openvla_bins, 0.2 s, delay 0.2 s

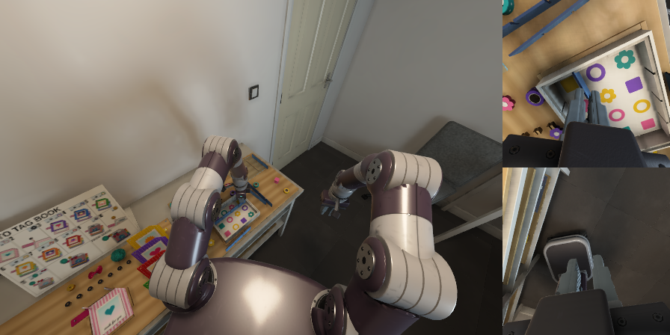R 332 193 753, 0 66 75, 98 16 -14, 20. L -52 170 915, 0 67 75, 8 74 -66, 9. Base. Camera 1711, 0 -67 -74

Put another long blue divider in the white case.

128 128 128 128 128 128 54 140 122 136 128 148 150 25 128 128 128
